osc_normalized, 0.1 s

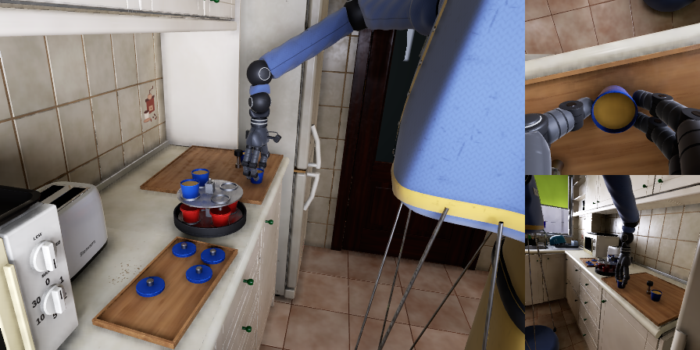R 661 -430 948, 0 0 -100, 6 100 0, 47, tips 0 -35 177, 15 34 178, -15 34 178. Base. Camera 156 759 1462, 35 -86 -38, -92 -39 4

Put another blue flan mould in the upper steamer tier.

[0.000, 0.000, 0.000, 0.000, 0.000, 0.000, 0.62, 0.000, 0.056, -0.014, 0.000, -0.025, -0.005, 0.000, -0.037, -0.008, 0.000, 0.000, 0.000]
